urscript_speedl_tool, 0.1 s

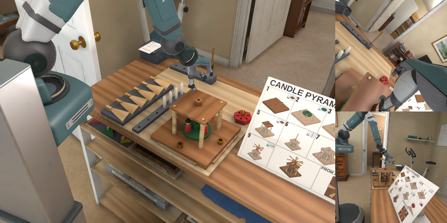R 119 628 933, 16 99 -7, 73 -7 68, 40, tips 16 7 120, 16 82 116, 6 44 74. Base. Camera 843, 0 63 78, 100 1 0

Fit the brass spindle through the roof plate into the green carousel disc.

speedl(in_tool([0.111, 0.191, -0.038, -0.01, 0.10, -0.15]), a=5)
rq_move(183)
set_thumb([0.006, 0.032, -0.015])
set_index([0.005, -0.031, -0.002])
set_middle([0.000, 0.000, 0.000])
set_base([0.000, 0.000, 0.00])
